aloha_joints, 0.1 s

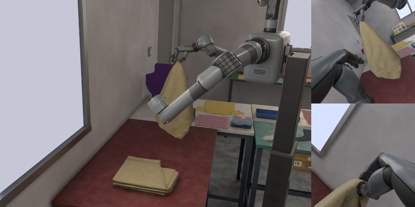R joints 45 43 -51 125 18 -64 54, 567 25 546, 37 21 -91, 79 44 42, 1, tips 16 35 124, 24 51 125, 6 54 126, -13 47 121. L joints 6 91 -52 85 4 60 58, 444 386 356, 14 -51 -85, -49 71 -50, 96, tips 17 13 122, 29 -106 123, 6 -107 125, -18 -107 121. Torso joints 945. Base. Camera -267 1720 911, 47 -82 -32, -86 -50 3
[0.109, 1.580, -0.916, 1.491, 0.067, 1.050, 1.005, 1.00, 0.017, 0.013, 0.122, 0.029, -0.106, 0.123, 0.006, -0.107, 0.125, -0.018, -0.107, 0.121, 0.785, 0.759, -0.892, 2.185, 0.311, -1.118, 0.948, 0.01, 0.016, 0.035, 0.124, 0.024, 0.051, 0.125, 0.006, 0.054, 0.126, -0.013, 0.047, 0.121, 0.945, 0.000, 0.000, 0.000]

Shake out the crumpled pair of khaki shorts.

[0.106, 1.580, -0.916, 1.488, 0.069, 1.054, 1.001, 1.00, 0.017, 0.013, 0.122, 0.029, -0.106, 0.123, 0.006, -0.107, 0.125, -0.018, -0.107, 0.121, 0.749, 0.751, -0.917, 2.174, 0.256, -1.086, 0.957, 0.00, 0.021, 0.069, 0.109, 0.022, 0.030, 0.115, 0.006, 0.041, 0.119, -0.013, 0.047, 0.121, 0.945, 0.000, 0.000, 0.000]
